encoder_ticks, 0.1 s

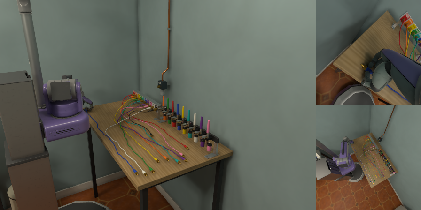R joints -71 76 10 -26 -73 78, 274 449 -3, -21 -6 -98, 98 -4 -21, 0, tips 18 33 104, 19 60 103, 6 36 87, -8 32 78, -18 32 71. Torso joints 694. Base. Camera -190 -1332 742, 49 79 -36, 85 -53 0
1244,2916,10,1752,1213,2937,0,18,33,104,19,60,103,6,36,87,-8,32,78,-18,32,71,694,0,0,2048

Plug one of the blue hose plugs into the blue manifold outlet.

1243,2912,12,1754,1214,2938,0,18,35,104,19,57,104,6,37,86,-8,31,78,-18,33,71,693,0,0,2048
